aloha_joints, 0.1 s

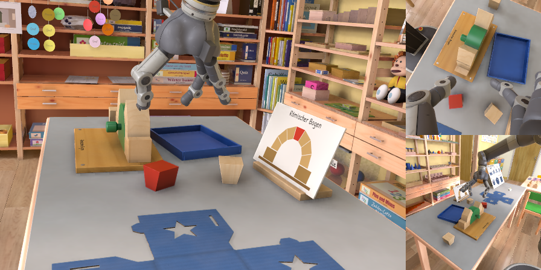R joints 10 37 8 80 -12 96 -70, 624 46 884, -23 37 -90, 84 54 1, 74, tips 0 -49 176, 30 124 157, 0 47 178, -30 120 161. Torso joints 597. Base. Camera 596 -748 1041, 12 95 -28, 99 -11 7
[0.183, 0.638, 0.137, 1.396, -0.214, 1.667, -1.225, 0.48, 0.000, -0.049, 0.176, 0.030, 0.124, 0.157, 0.000, 0.047, 0.178, -0.030, 0.120, 0.161, 0.597, 0.000, 0.000, 0.000]

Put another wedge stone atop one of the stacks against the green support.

[0.159, 0.717, 0.149, 1.257, -0.344, 1.750, -1.343, 0.49, 0.000, -0.050, 0.176, 0.030, 0.124, 0.157, 0.000, 0.048, 0.178, -0.030, 0.125, 0.157, 0.597, 0.000, 0.000, 0.000]
